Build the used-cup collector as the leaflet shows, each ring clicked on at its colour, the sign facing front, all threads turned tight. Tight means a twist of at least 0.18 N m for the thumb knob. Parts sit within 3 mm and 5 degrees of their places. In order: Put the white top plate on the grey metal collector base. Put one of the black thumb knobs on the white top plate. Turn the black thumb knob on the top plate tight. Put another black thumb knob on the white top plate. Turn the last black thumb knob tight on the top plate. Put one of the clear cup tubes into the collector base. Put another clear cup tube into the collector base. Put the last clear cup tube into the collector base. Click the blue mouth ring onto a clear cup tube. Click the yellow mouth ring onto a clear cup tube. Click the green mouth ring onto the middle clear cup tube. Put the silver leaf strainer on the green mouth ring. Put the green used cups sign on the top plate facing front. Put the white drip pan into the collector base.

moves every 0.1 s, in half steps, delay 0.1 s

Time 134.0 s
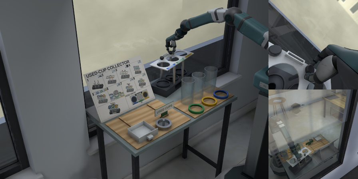C530 R554715747500600500437500577017t515523625i516566625m507544569e628631663

Rt486505500i513496500
Rt487507500i513493500
Rt494508499i506492499
Rt504512499i498489498
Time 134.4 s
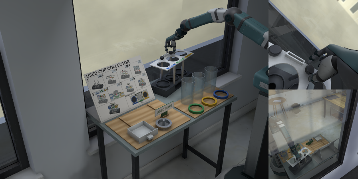C530 R554715747500600500437500577008t500529625i531560625m507544569e628631663

Rt511515498i492485495
Rt512515498i491484495
Rt514510499i493487496
hold
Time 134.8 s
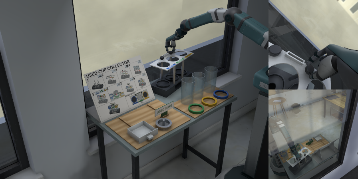C530 R554715747500600500437500577003t502533624i528558626m507544569e628631663

Rt514511498i493487494
Rt514512496
Rt514514496i493486493
Rt514515495i495485493
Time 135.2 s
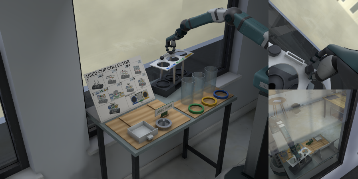C530 R554715747500600500437500577009t507529625i523561626m507544569e628631663

Rt513517495
Ri497484494
hold
Rt502498499i498502500
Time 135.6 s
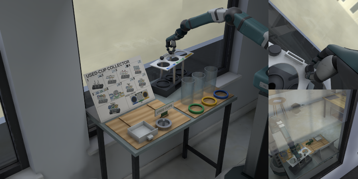C530 R554715747500600500437500577012t515527625i515562625m507544569e628631663

Rt500496499i500505500
Rt498496500i502504500
Rt493499500i507502500
Rt487503500i512498500
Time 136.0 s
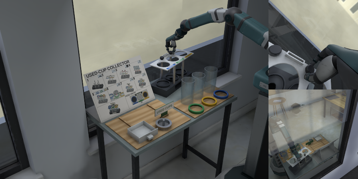C530 R554715747500600500437500577018t513523625i518566626m507544569e628631663

Rt485507500i513494500
Rt490508500i509492500
Rt500510499i501490498
Rt509514498i494486496
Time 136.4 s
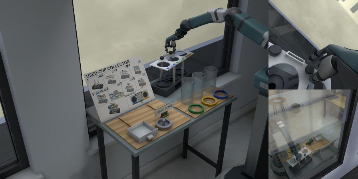C530 R554715747500600500437500577005t500531625i531558625m507544569e628631663

Rt513516497i491484494
Rt514510499i492487496
Rt514509499
Rt515510498i494487494
